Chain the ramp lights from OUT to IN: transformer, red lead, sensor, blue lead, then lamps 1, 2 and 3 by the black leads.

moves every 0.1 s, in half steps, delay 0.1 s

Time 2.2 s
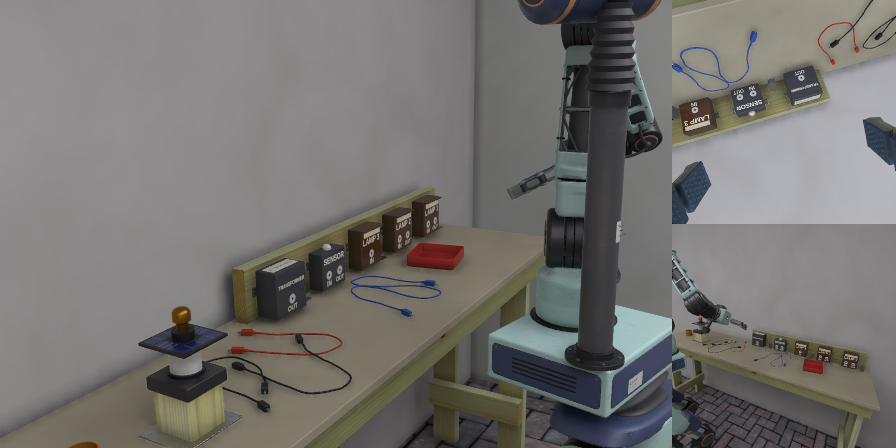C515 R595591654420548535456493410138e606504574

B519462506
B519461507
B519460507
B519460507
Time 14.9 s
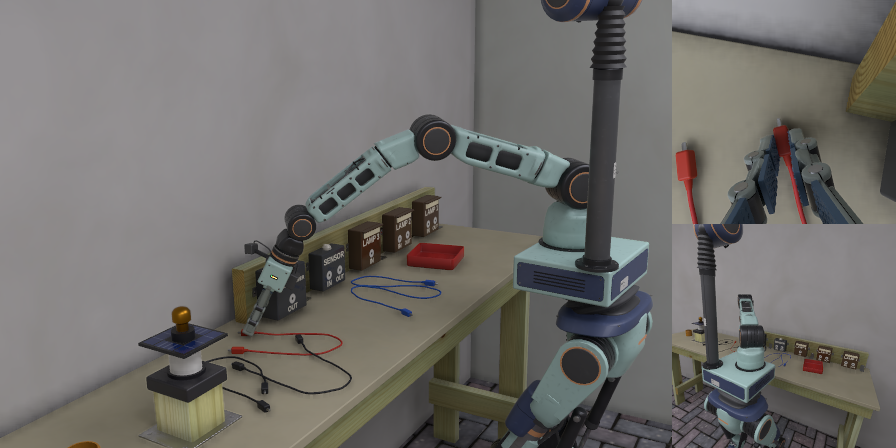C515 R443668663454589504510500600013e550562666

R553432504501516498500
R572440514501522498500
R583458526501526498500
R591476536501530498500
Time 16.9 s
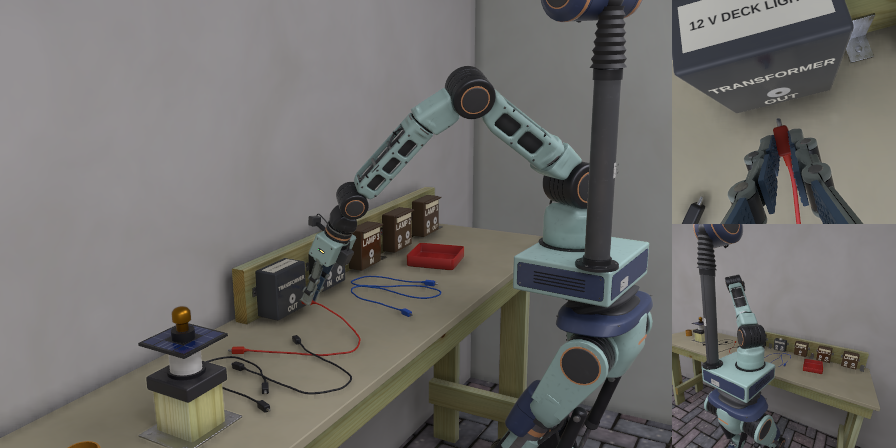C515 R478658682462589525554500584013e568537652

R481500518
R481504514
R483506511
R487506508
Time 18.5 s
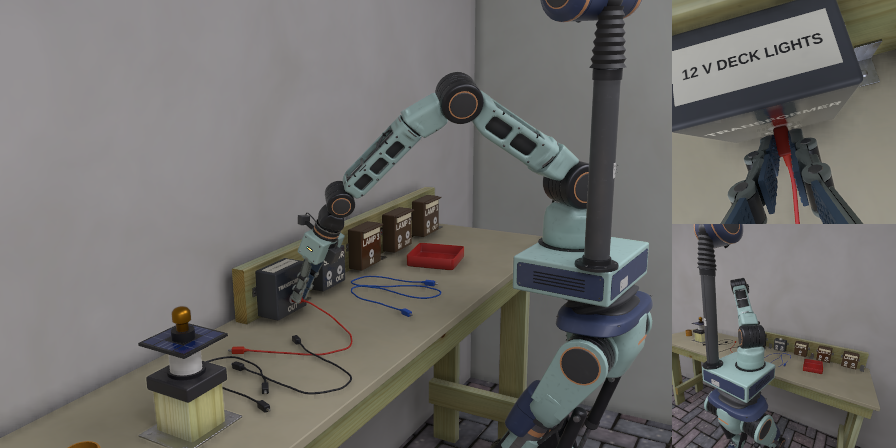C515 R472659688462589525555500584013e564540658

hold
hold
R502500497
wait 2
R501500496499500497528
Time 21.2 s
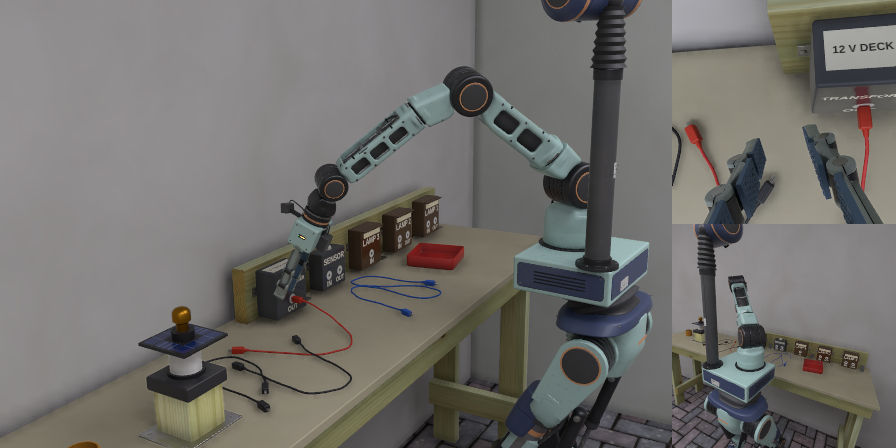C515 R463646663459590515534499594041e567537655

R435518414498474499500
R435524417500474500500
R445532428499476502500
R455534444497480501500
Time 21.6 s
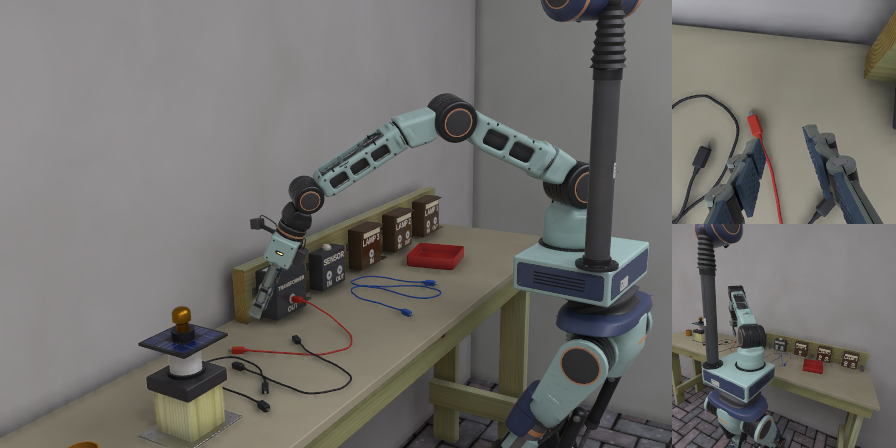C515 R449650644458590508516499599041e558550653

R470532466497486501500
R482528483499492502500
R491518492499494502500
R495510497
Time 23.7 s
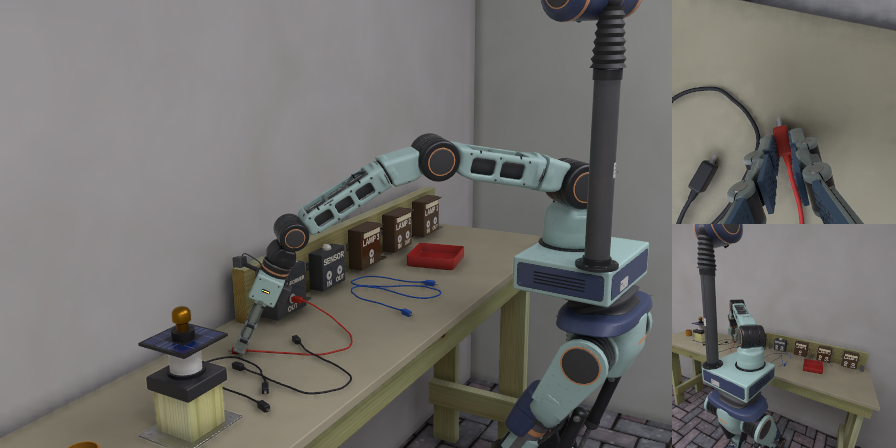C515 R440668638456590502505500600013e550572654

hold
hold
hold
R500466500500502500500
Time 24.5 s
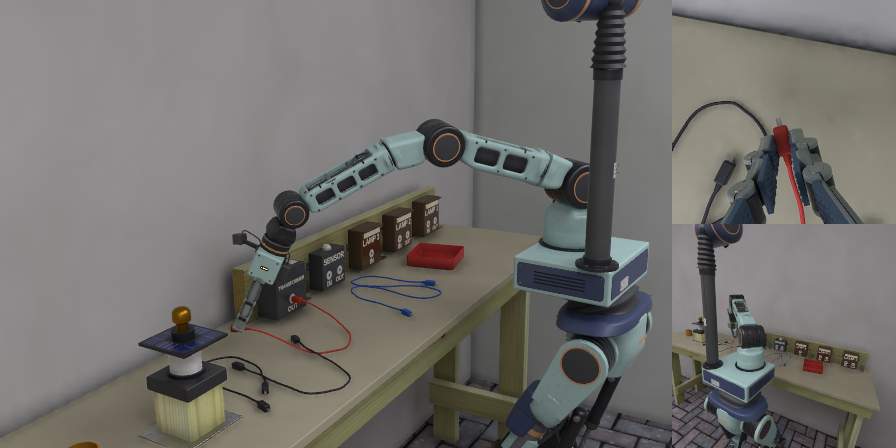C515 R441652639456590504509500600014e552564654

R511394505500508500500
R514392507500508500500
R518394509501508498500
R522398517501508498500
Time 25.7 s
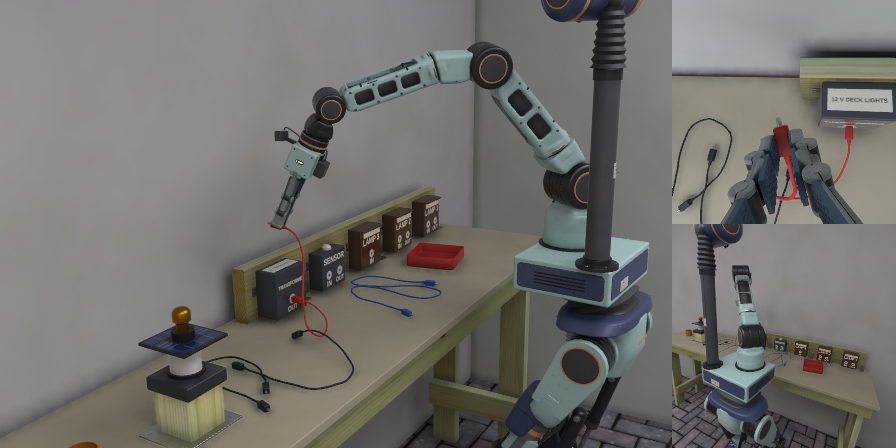C515 R466603665458590513530500596013e579524662

R569504584501508498500
R569512584501508498500
R565518583500510500500
R565526583501510498500
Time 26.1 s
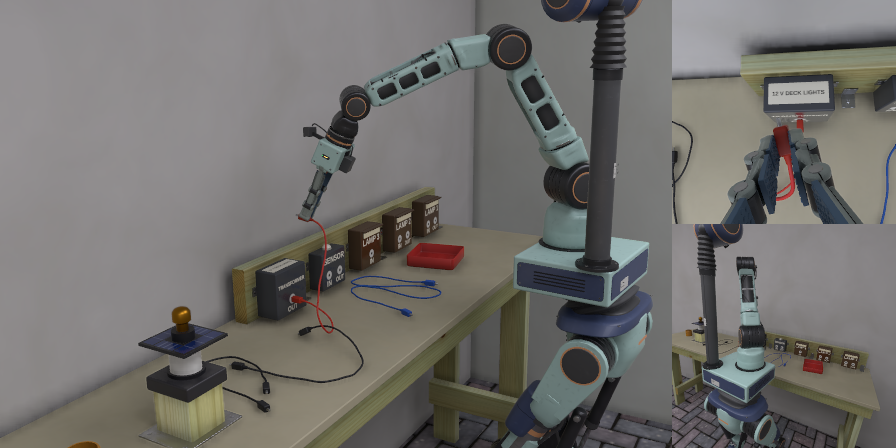C515 R481605683459590516536500593013e591515669

R563534580501510498500
R559546577501510498500
R553556573500510500500
R547570567500510500500
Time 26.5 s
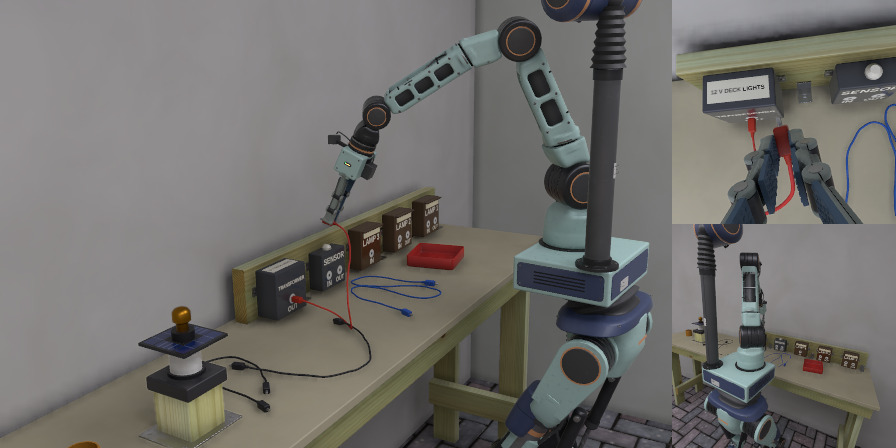C515 R496615702460590519543500590013e599511675

R538580559501508498500
R531592551501508498500
R522598546500508500500
R513598542500510500500
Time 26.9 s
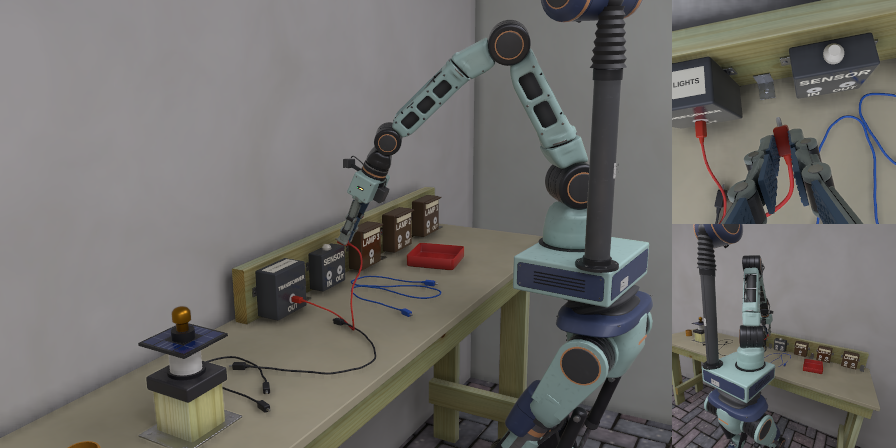C515 R502632713461590521548500588013e594513677

R506596542500510500500
R497588537500508500500
R491570528500506500500
R489548517
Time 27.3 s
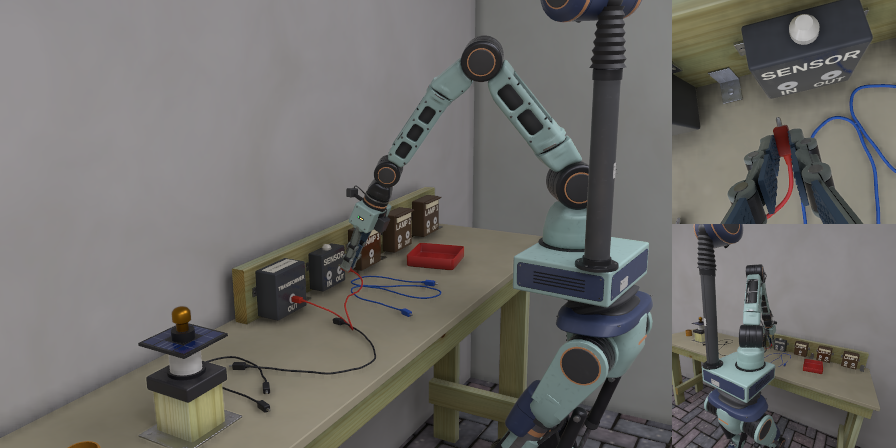C515 R503652721463590523554500584013e581521681

R491532511500502500500
R494518506
R495510504
R496504502
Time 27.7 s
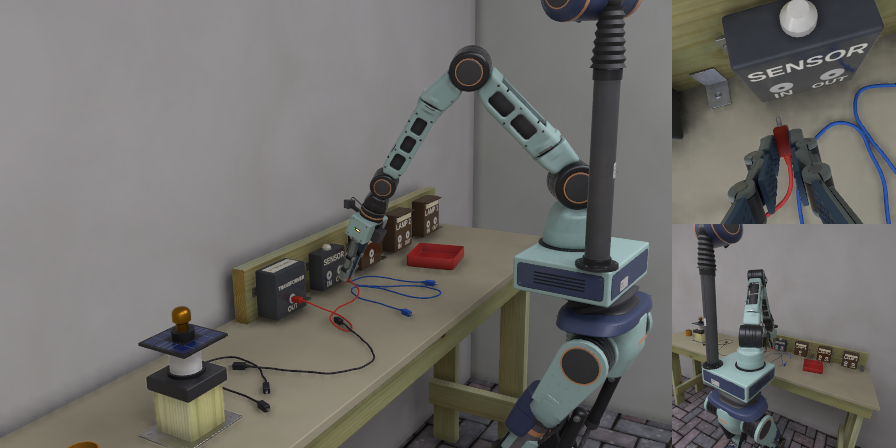C515 R501658723463590524555500584013e574527683

hold
hold
hold
R515502481496502492500
R525504466489502481500
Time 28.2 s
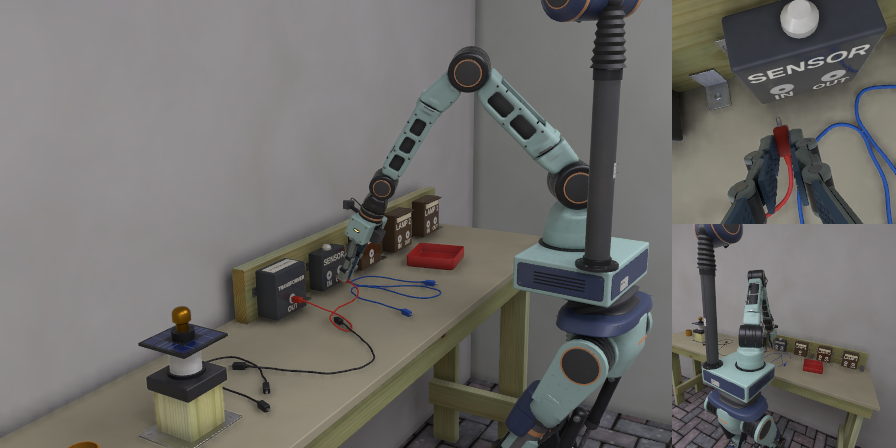C515 R501659723464590523555500584013e574527683

R513508463483500475500
R494512470481500471500
R486518474481500471500
R485524478483500475500
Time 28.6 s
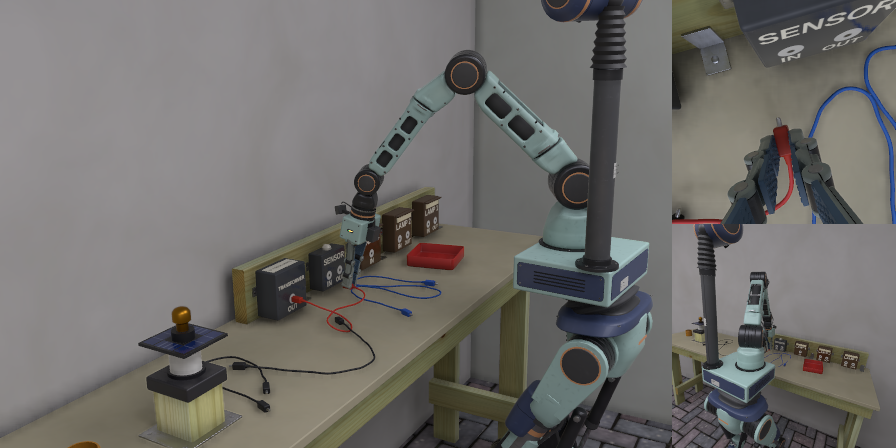C515 R502661715485598511556499583013e570531688

R493526486485500483500
R496526492489500491500
R499516497
hold
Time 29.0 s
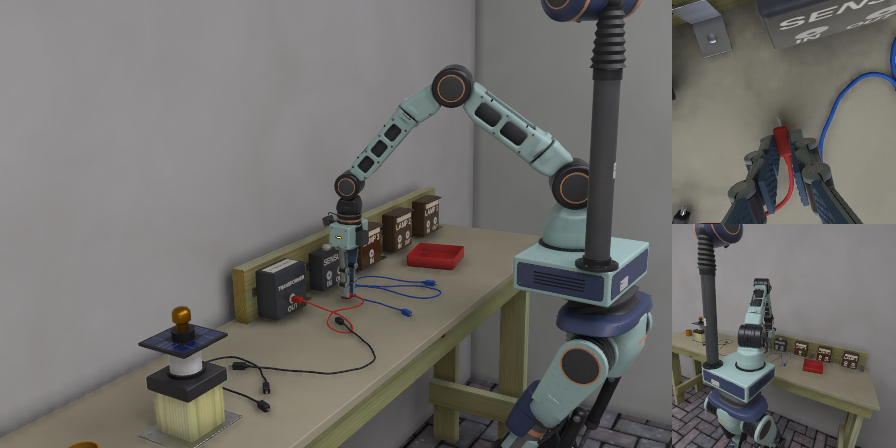C515 R501666713495600504556500583013e566537691

hold
hold
R499500502501500498528
hold
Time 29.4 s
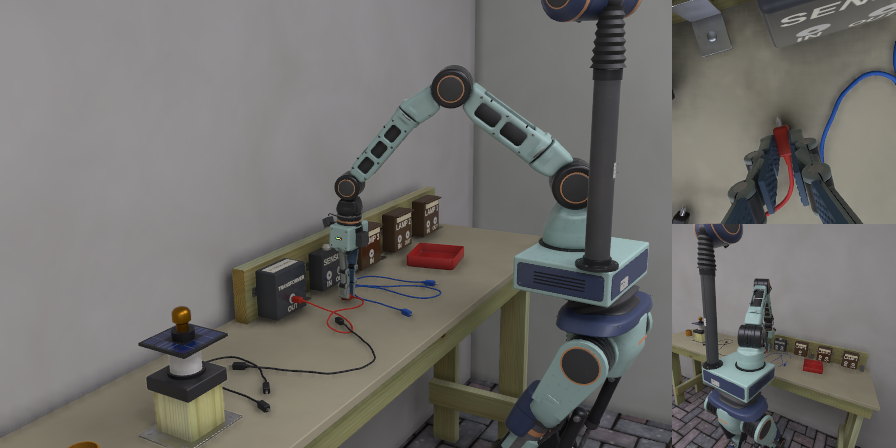C515 R501666713495600504556500583015e565537691

R500500500
hold
hold
hold
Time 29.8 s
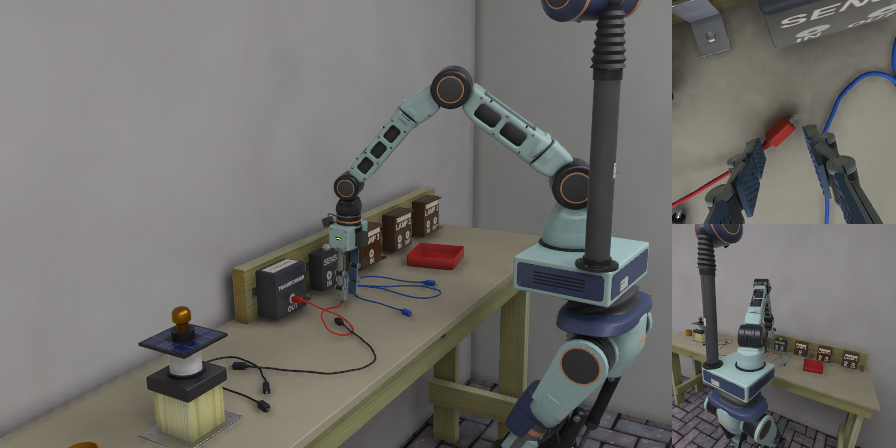C515 R501666713495600504556499583041e565537691

hold
hold
R500478500504500508500
R503458499509500515500
R507462497515498522500
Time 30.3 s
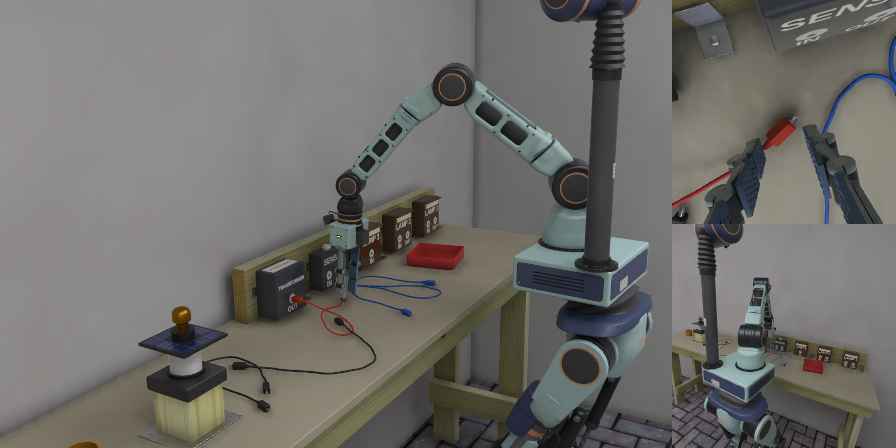C515 R501662713489599507556500583041e569533689

R507480497518498527500
R506494494518500527500
R508498496518500527500
R507502497515500522500
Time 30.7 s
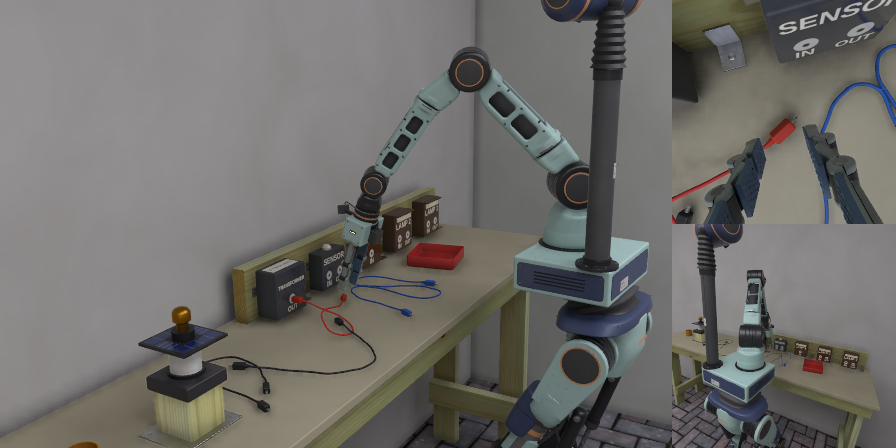C515 R502659712472594518555500584041e574527682

R504500498511500517500
R500498500508500510500
R500498500506500506500
hold
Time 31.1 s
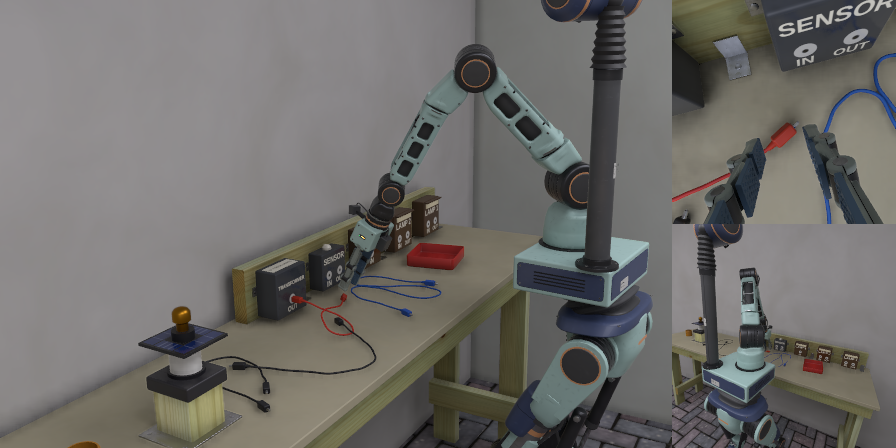C515 R503659711461589525555500584041e575526672

hold
hold
hold
R496502499500514500500
R493502500502528501500
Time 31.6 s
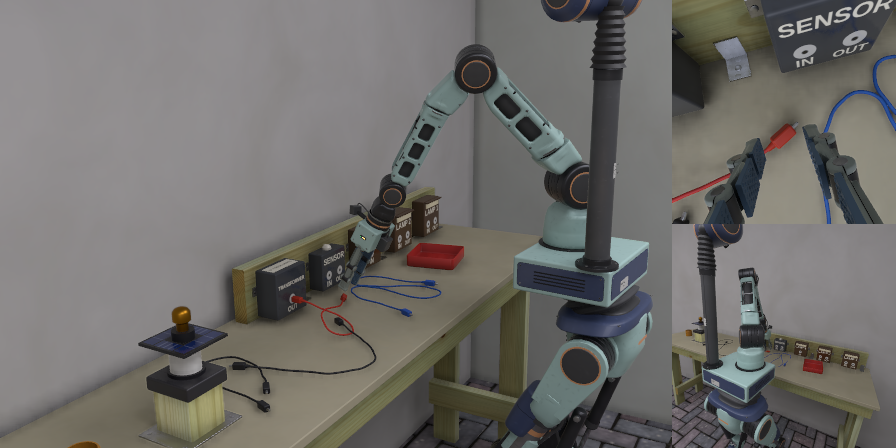C515 R503659712461588526556500583041e574527669

R492500497502534501500
R491498499500534500500
R491498499500534500500
R491500499502536501500
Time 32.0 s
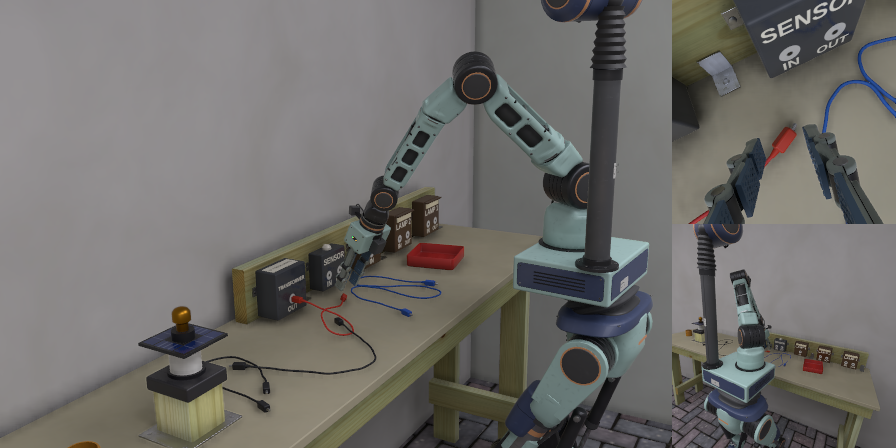C515 R501660712469589535575500566041e571533656

R492500497502536501500
R493502500502536501500
R493502500502536501500
R492502497500536500500
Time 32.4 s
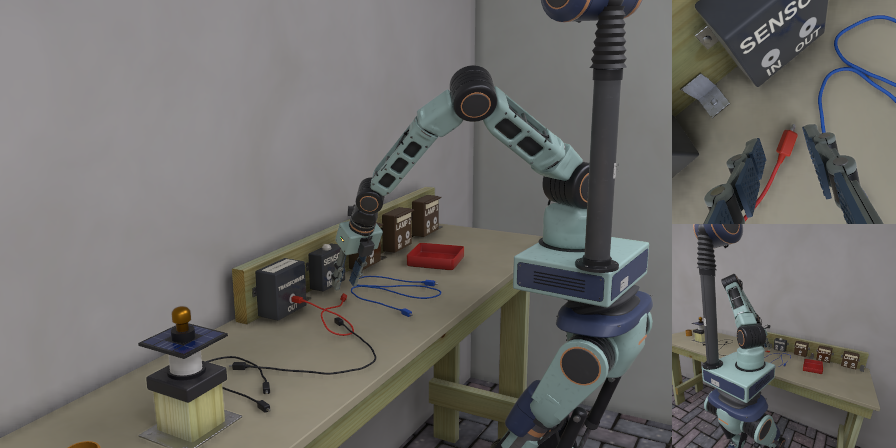C515 R500660712479588542590500543041e568541646

R492500497500536500500
R491502499500536500500e484546470
R492502497502534501500e482546476
R492502497502534501500e481542485
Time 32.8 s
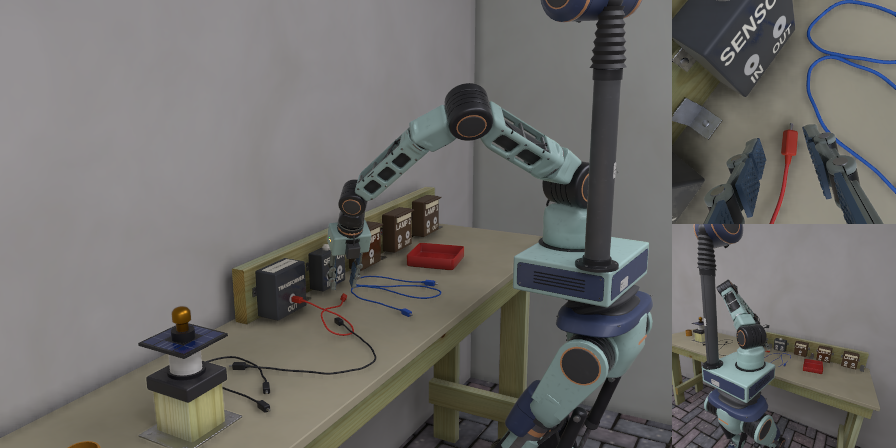C515 R498660711490588546598500520041e565548641

R494502498500534500500
R494504498500534500500
R494504501500530500500
R496502502500522500500
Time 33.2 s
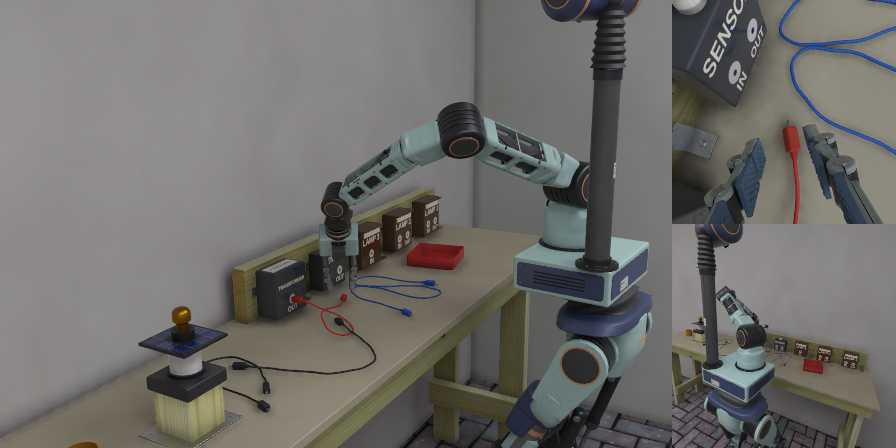C515 R497660711504588547600500491041e560558640

R497502501500516500500
R498504499500510500500
hold
hold
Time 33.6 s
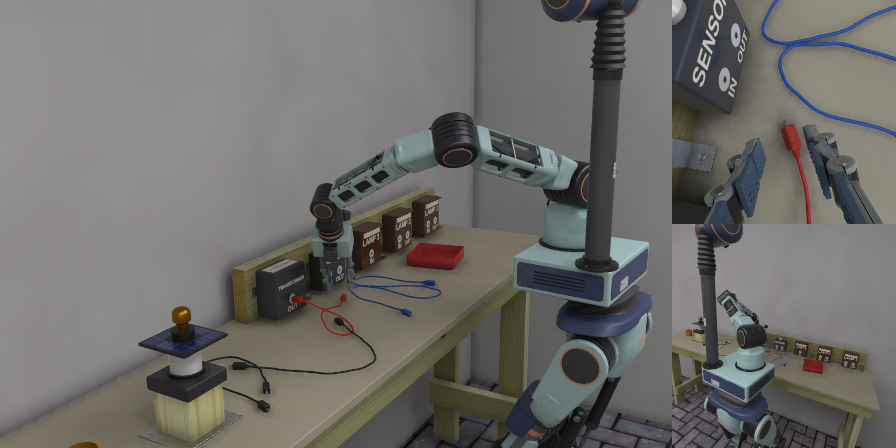C515 R496661711509588546598500480041e558561641

R500500500
hold
R500502500500498500496
R504510501494490501500
R509520501492484502492
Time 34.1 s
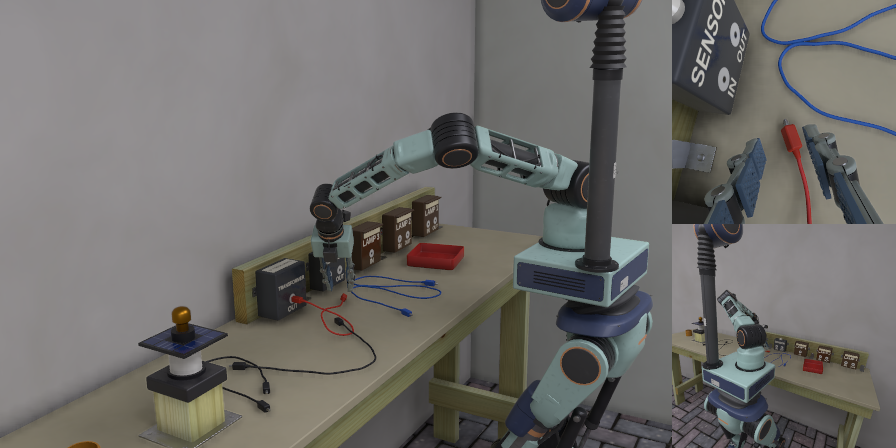C515 R496662711507589545599500484037e559560641

R509524504493486500500
R507524504496490499496
R502520504497494501500
R501514503
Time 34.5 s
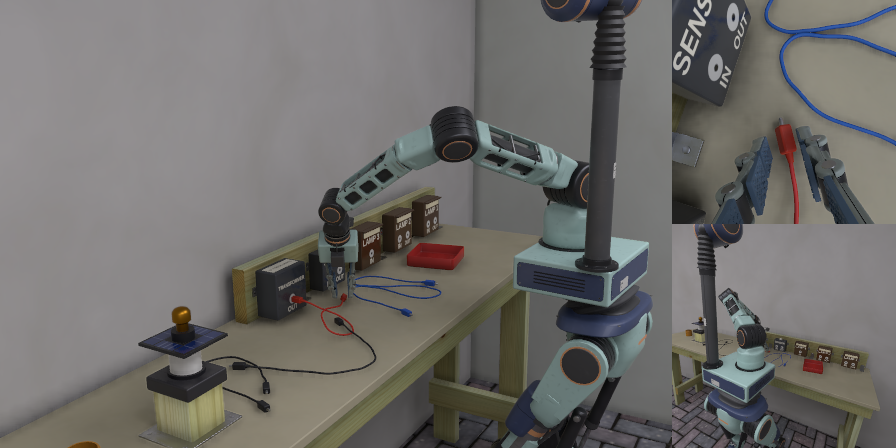C515 R498667712504590542600500491028e559558643

R502508501
hold
R500500500
R498500499500500500471
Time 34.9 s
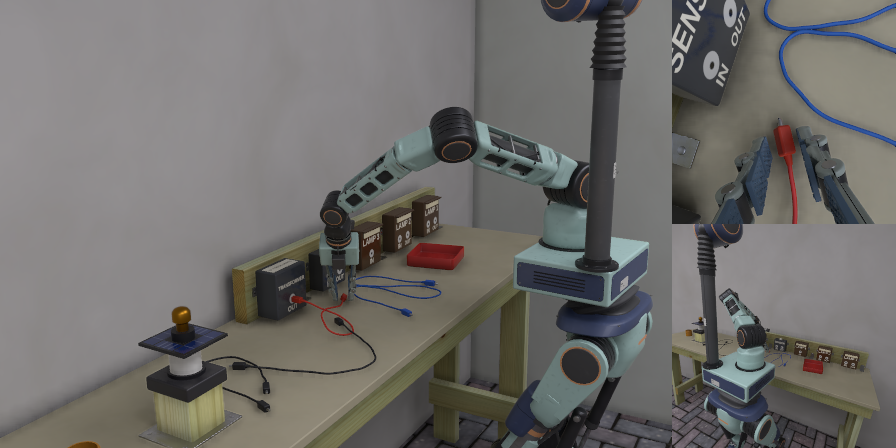C515 R498668712503591542600500492028e558558643

R500500500
hold
hold
hold
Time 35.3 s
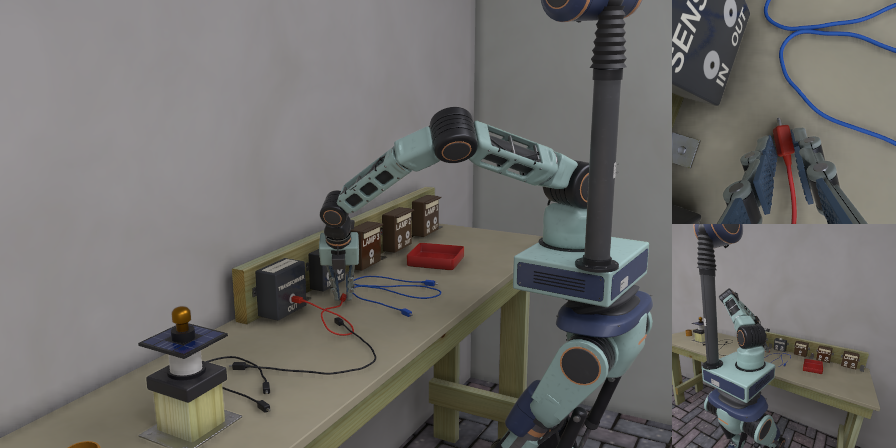C515 R498668712503591542600500492018e558558643

hold
hold
hold
R499486502500486500500
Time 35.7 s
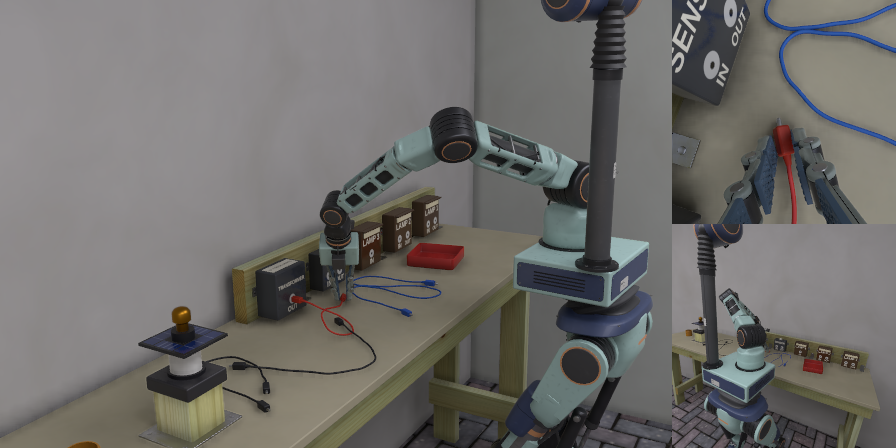C515 R498668712503591542600500492018e558558643

R501470503500472500500
R503464507502464501500
R503470509503464499500
R502476511503464499500
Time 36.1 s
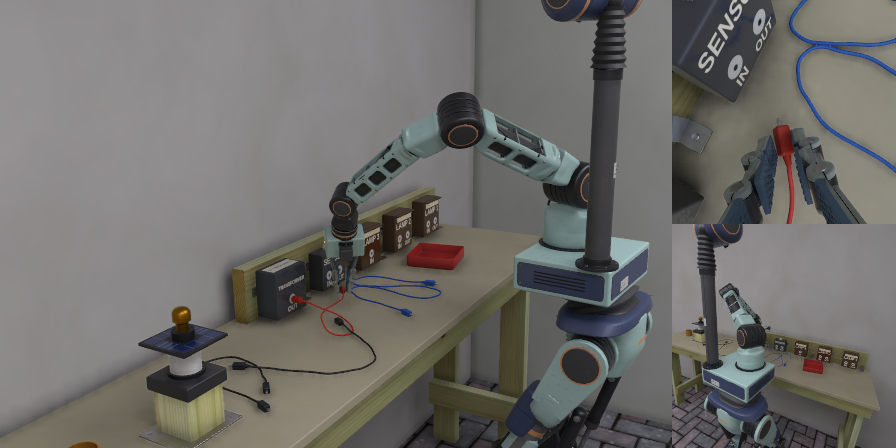C515 R498662713494590543599501513018e562551644

R506482513501464498500
R510488518501464498500
R510494521500464500500
R507496522502464501500
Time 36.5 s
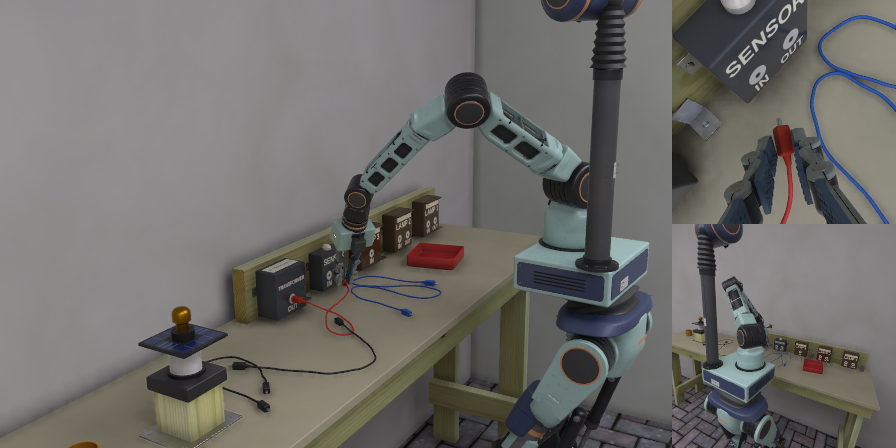C515 R500659716481590540590500543018e567539651

R509498523502464501500
R508500520500464500500
R507502519500464500500
R503502517500464500500
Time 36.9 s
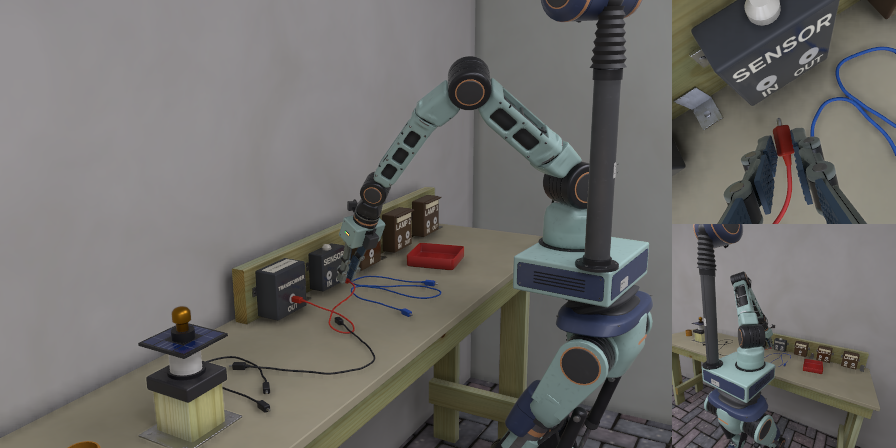C515 R501659720471589535577500563018e569533661

R503504514500464500500
R501502510499470502500
R497500505499478502500
R499500502500486500500
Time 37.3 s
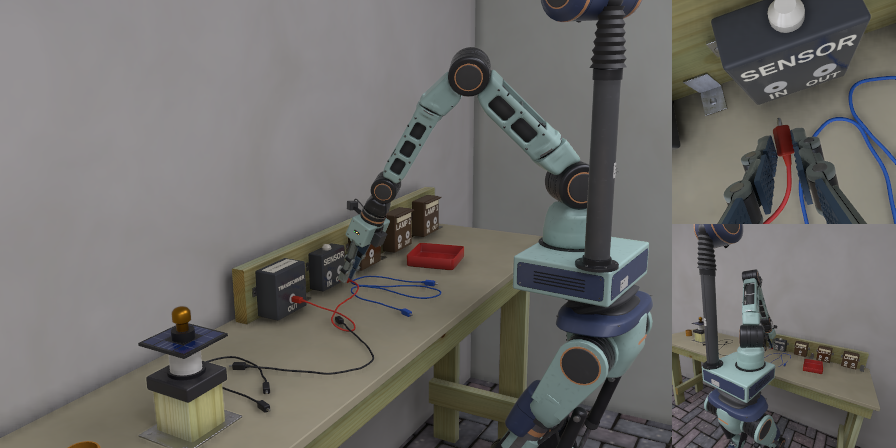C515 R501659723462589527558500581018e573527678

R499500502500492500500
hold
hold
hold
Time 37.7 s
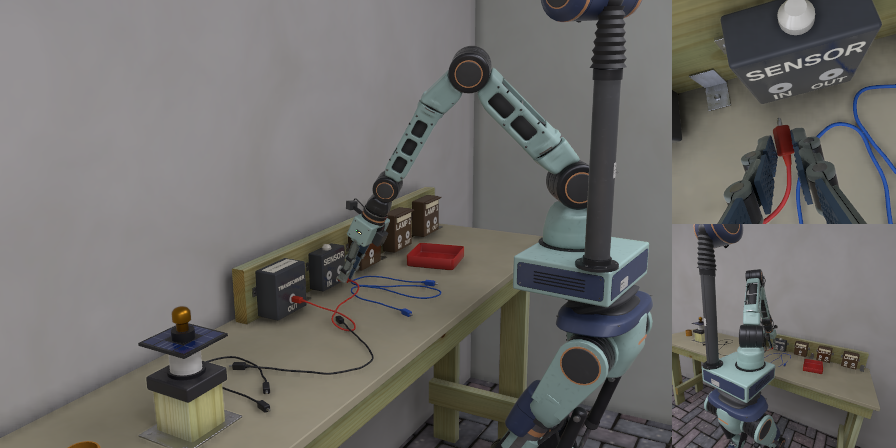C515 R501659723461589526555500583018e573527680

R495500511502500501500
R488498521
R486498524501500503500
R486498522
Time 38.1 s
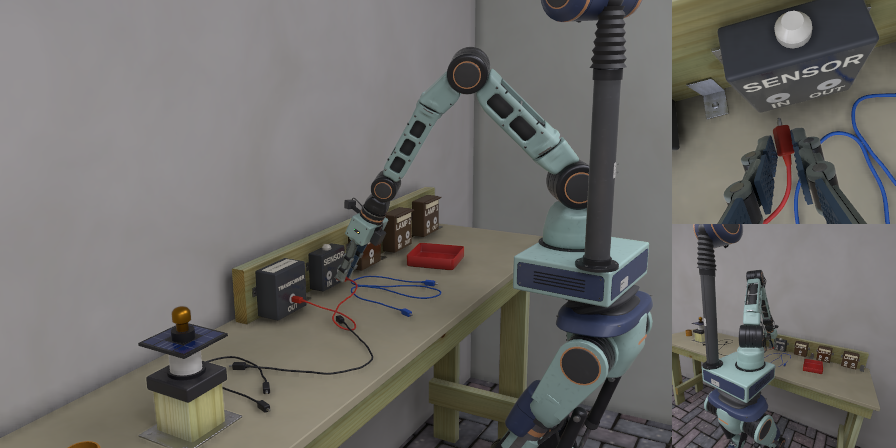C515 R499659727460588526555500583018e573528683

R485500516
R483504511502500501500
R485506509
R486506507
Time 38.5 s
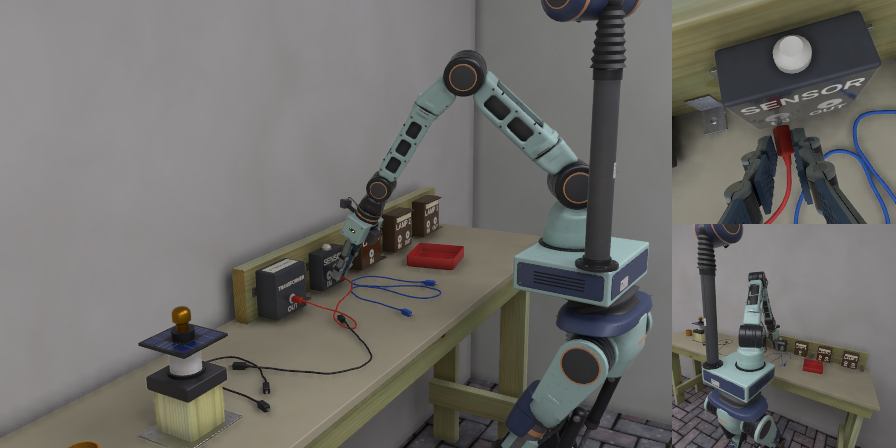C515 R496659729460588527555500583018e571529684

R482504510
R476502515
R474500514
R470500516
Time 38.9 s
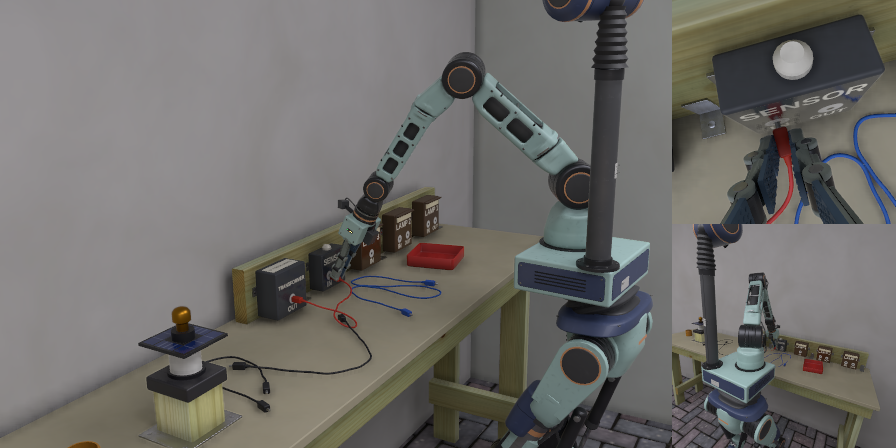C515 R495659730461588527556499583013e570531686

R470500516
R472500517503498507500
hold
hold
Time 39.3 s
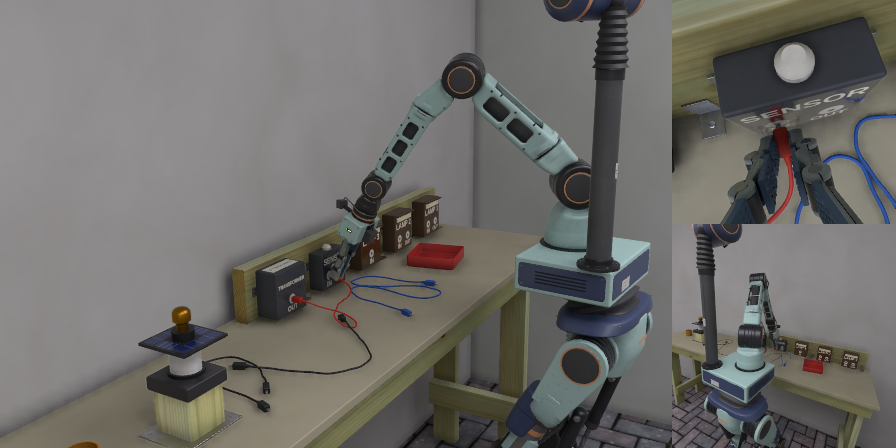C515 R495659730462589526555499583013e570531687

R483498508
R494496501
R495496497
R492500494
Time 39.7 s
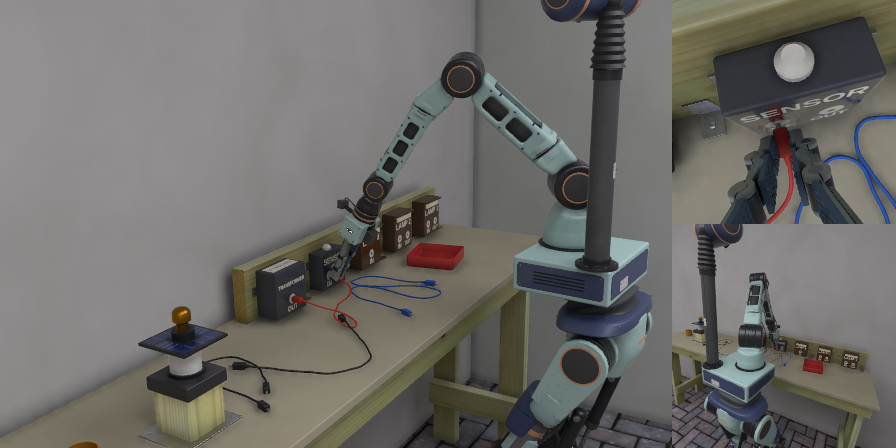C515 R495659730461588526555500584013e571530686

R494502498
R497504501
R498502503
R499500504
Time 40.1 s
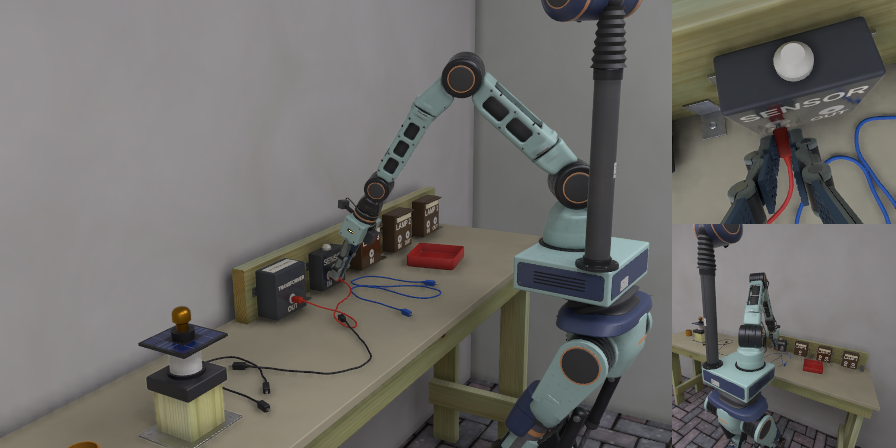C515 R495660730460588526555500584013e570530686

R498498503
R494498501
R491498503
R483500508
R478500512
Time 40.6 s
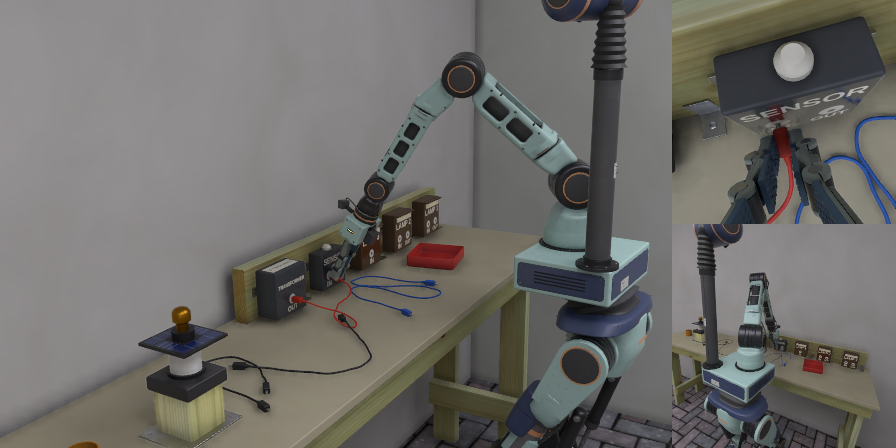C515 R495659730460588526555500584013e571530686

R473500516
R473500516
hold
hold
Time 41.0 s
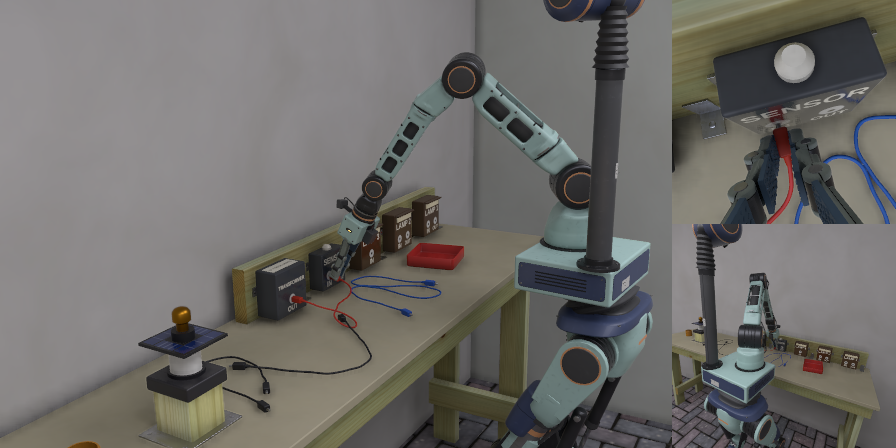C515 R495659730462589526555499584013e570531686

R473500516499500502500
R471498515496500495500
R471498515494500494500
R471498515497500498500
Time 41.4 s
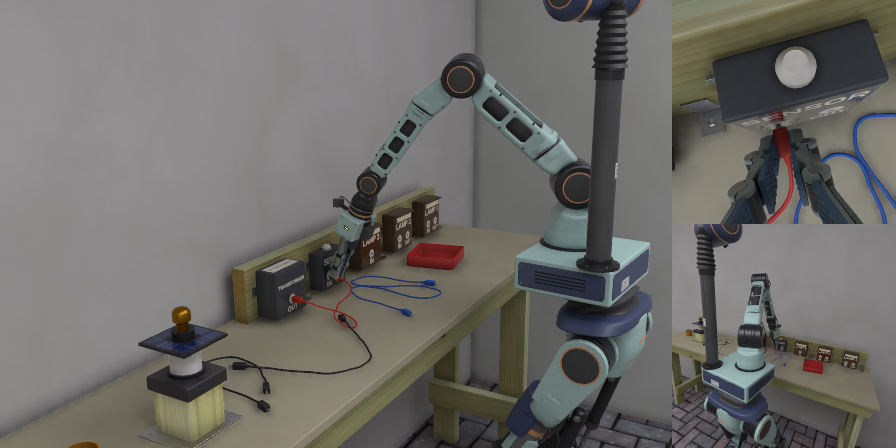C515 R495659731468592522555499583013e570531690

R470500516501500503500
R473502516502500504500
R473502516
hold
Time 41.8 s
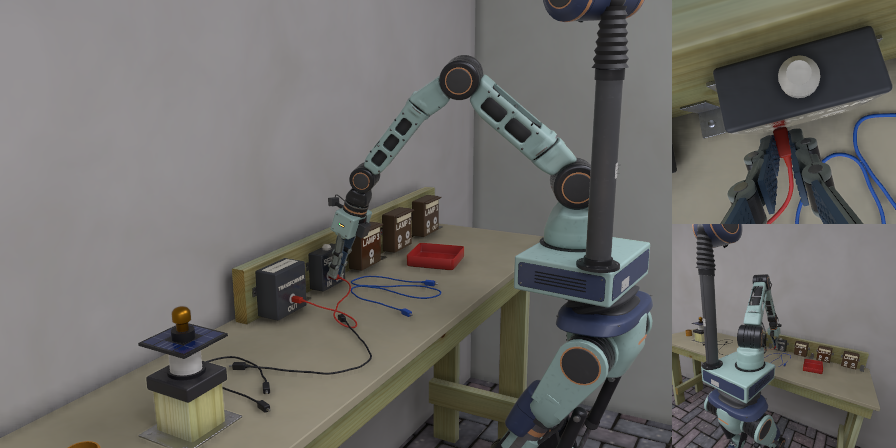C515 R494658731471593520556499583013e569532691

hold
R470502516503498507500
R468502520501498506500
R465502520
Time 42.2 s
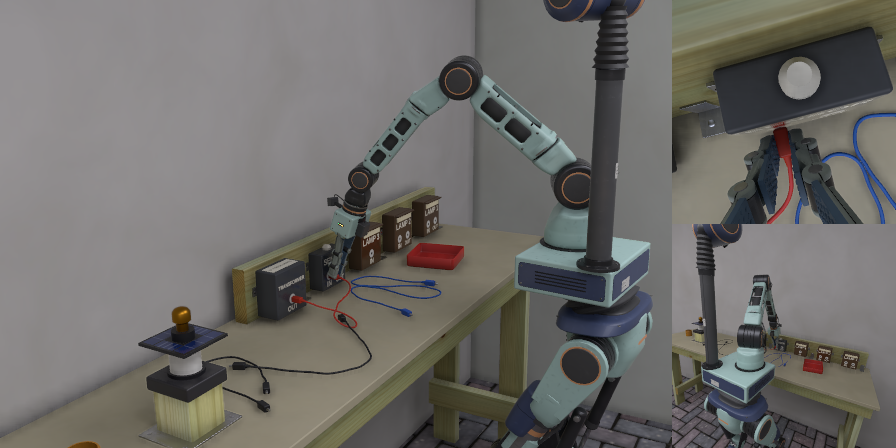C515 R494658731472594519555499583013e569532691

R462502521503500507500
hold
hold
hold
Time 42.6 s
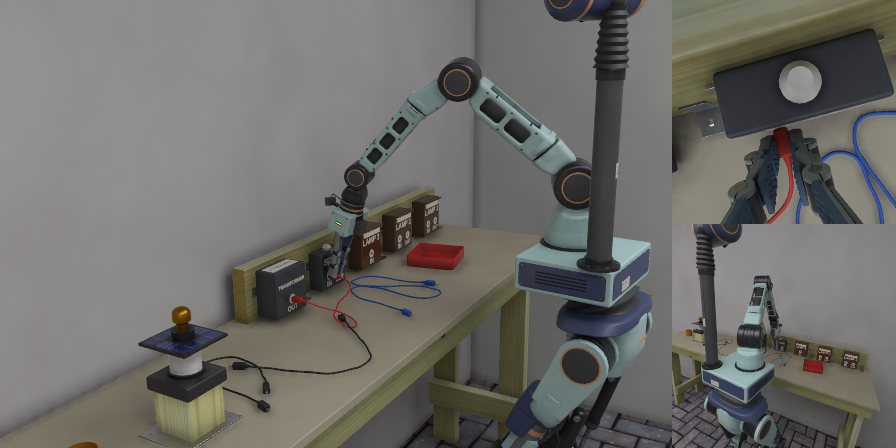C515 R494658731474595518556500583013e569533693

R483504511506498509500
R499504502504498508500
R503504499
hold
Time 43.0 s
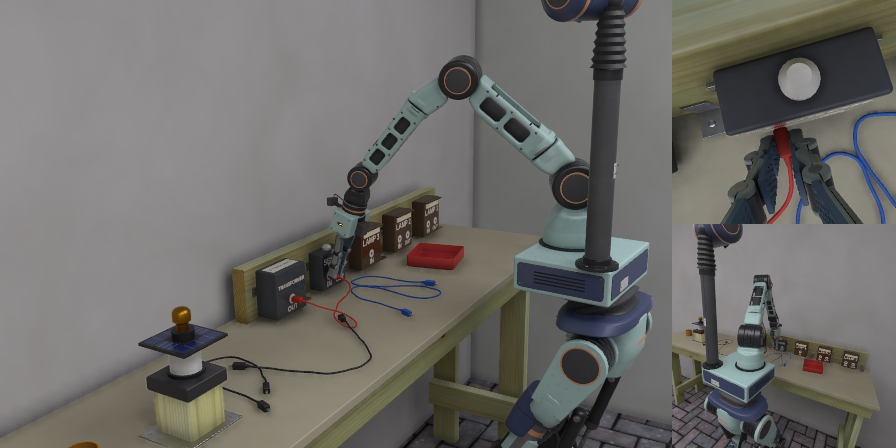C515 R494658731471594519556500583013e570532692

R500502500
hold
R500502500501498498528
hold
R500500500500500500500
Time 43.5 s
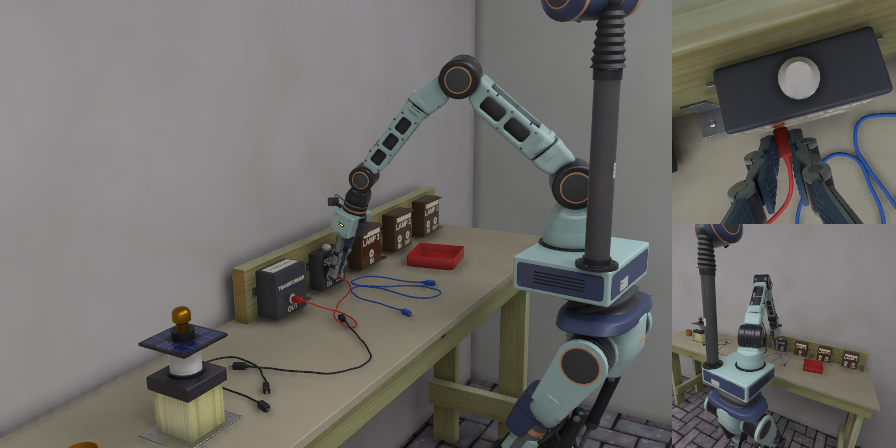C515 R494658731471594520555500583015e570532691

hold
R500500500
hold
hold
hold
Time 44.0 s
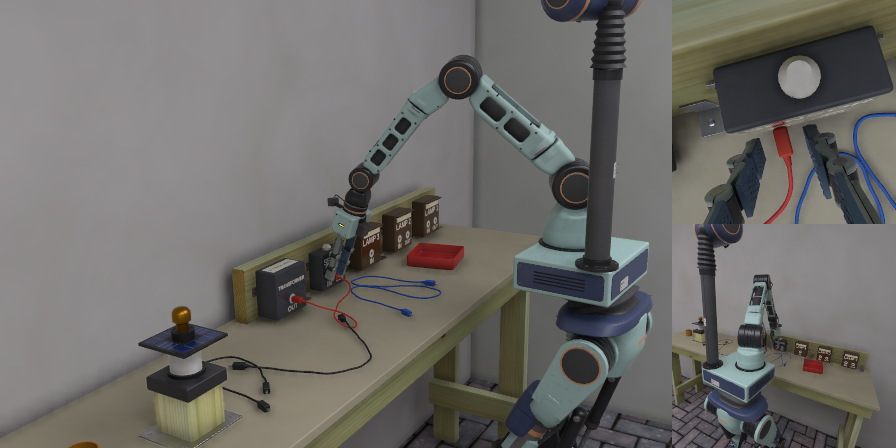C515 R494658731471594520555500583041e570532691

R510482492500486500500
R523464484500470500500
R530458479499464502500
R530464477499462502500
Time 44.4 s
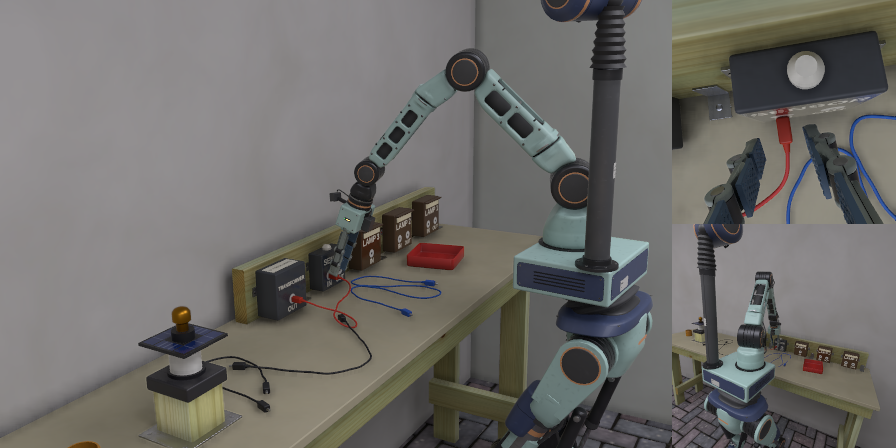C515 R497653729468594516543499590041e575528694

R531468475499462502500
R535472473499462502500
R536476471498462499500
R535480468498462499500
